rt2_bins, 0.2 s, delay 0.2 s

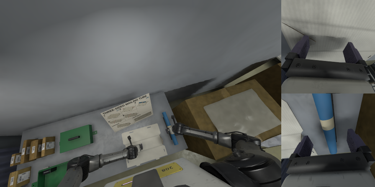R 155 -298 82, 0 -1 -100, 2 -100 1, 94. L 98 59 29, 0 -16 -99, -1 -99 16, 94. Base. Camera 215 -15 999, 36 -10 -93, -27 -96 0

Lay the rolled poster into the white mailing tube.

0 132 128 109 129 128 129 109 128 128 128 128 128 128 0 128 128 128
